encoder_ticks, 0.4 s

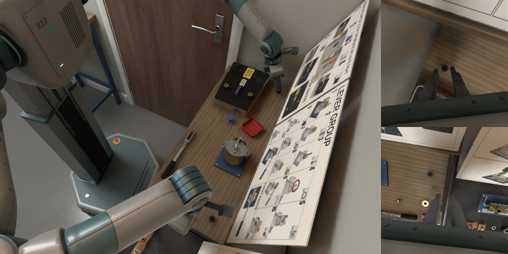R joints 77 52 -86 100 -99 85 -120, 609 -328 167, 0 0 -100, -20 -98 0, 24. L joints 83 32 -122 57 85 -42 54, 821 397 47, 35 12 -93, 32 -95 0, 33. Torso joints 847. Base. Camera 661 -497 903, -16 54 -83, 96 29 0
2926,2637,1072,3181,922,3018,679,24,2998,2413,664,2693,3014,1565,2661,33,847,0,0,2048

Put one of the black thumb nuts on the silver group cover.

2925,2635,1072,3179,922,3018,679,24,2988,2406,668,2676,3019,1568,2651,33,847,0,0,2048
